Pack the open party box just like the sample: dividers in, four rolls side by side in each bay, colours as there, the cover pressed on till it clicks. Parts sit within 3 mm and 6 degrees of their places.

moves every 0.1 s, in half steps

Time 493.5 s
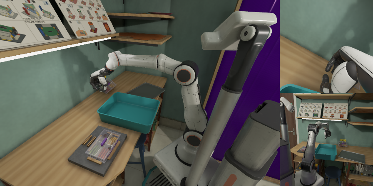C529 R432617464494600501413494548002t525550655i525584657m509561606r486557594l470556585e556554398

R571502606505508505500
R592508594505510505500
R605516576505508505500i499500500
R614520561505508503500
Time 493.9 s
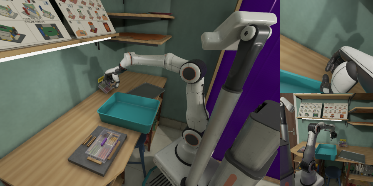C529 R452620484490599505416489553002t525549655i526584657m509561606r486557594l470556585e564552399

R619526548504508503500
R619528538504506501500
R622532530502504500500
R626536525502504500500
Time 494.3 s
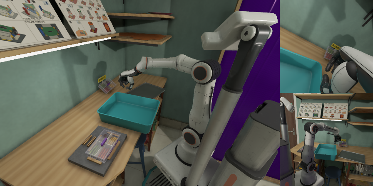C529 R478627492488599507418486556002t525549655i525584657m509561606r486557594l470556585e575550392

R625540519502504500500
R624544512500504498500
R623548508500504498500
R615552506
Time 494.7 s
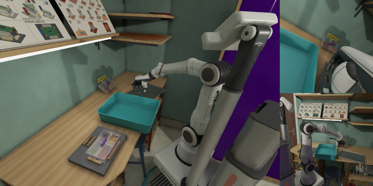C529 R505637495486599509420484558002t525549655i525584657m509561606r486557594l470556585e582549384

R607556503500502498500
R589554501
R569552499498502498500
R549550500
